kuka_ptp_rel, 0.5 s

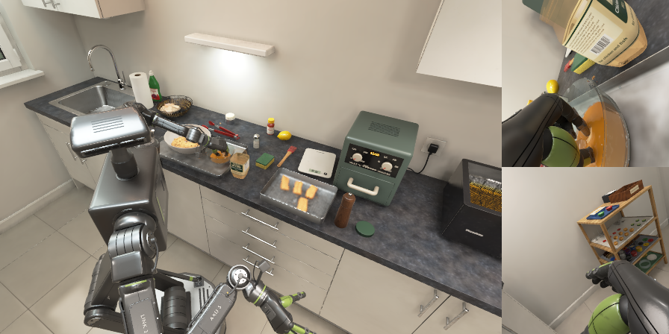R joints 10 60 -19 128 -8 -90 152, 486 -420 110, 90 -4 -43, -4 -100 0, 96, tips 15 -12 123, 21 106 124, 4 106 126, -13 107 121, -27 101 104. L joints 77 109 -101 127 29 -35 38, 357 487 26, 20 35 -92, -98 16 -15, 6, tips 13 -31 124, 15 -61 126, 6 -43 73, -10 -40 65, -21 -39 59. Torso joints 440. Base. Camera 255 -701 911, 16 76 -63, 98 -21 1

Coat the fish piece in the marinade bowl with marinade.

R: PTP_REL {A1 -0.05, A2 0.04, A3 0.04, A4 0.00, A5 0.03, A6 0.03, A7 0.03}
L: PTP_REL {A1 -4.69, A2 -0.48, A3 6.96, A4 -0.31, A5 13.88, A6 -0.77, A7 -9.72}
L: GRIP(0.0)
L: SET_thumb({thumb_x 0.7, thumb_y -0.6, thumb_z 0.4})
L: SET_index({index_x 1.0, index_y 0.8, index_z 0.2})
L: SET_middle({middle_x 0.1, middle_y 0.0, middle_z -3.9})
L: SET_ring({ring_x 0.1, ring_y 0.1, ring_z -3.5})
L: SET_little({little_x 1.0, little_y -1.0, little_z -2.6})
